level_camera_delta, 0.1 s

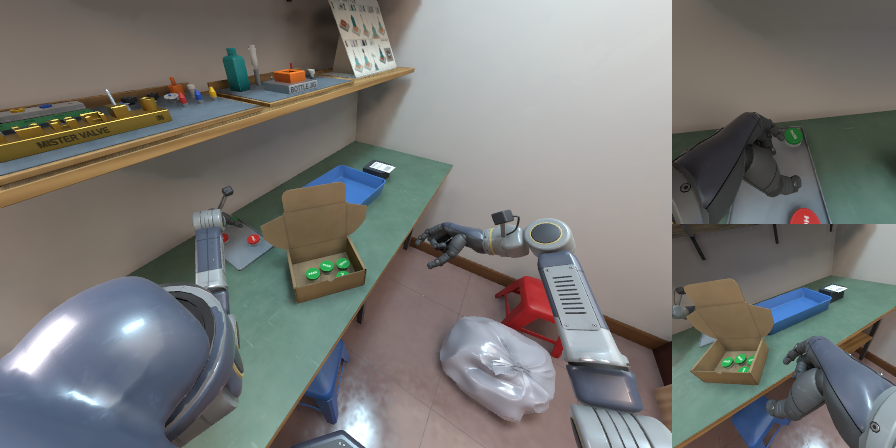R 232 438 397, -70 70 -9, -13 0 99, 41, tips 15 8 124, 15 85 126, 7 43 75, -10 40 66, -21 39 60. L -390 545 649, 24 79 56, 89 5 -46, 40, tips 14 -9 124, 15 -85 126, 6 -43 74, -10 -40 66, -21 -39 59. Base. Head 31 40. Camera 627, 0 65 76, 100 0 0

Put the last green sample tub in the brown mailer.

R500500500500500500501t500500500i500500500m500500500r500500500l501500500 L475506545503483496501t500500500i500500500m500500500r500500499l500500500 B500500500
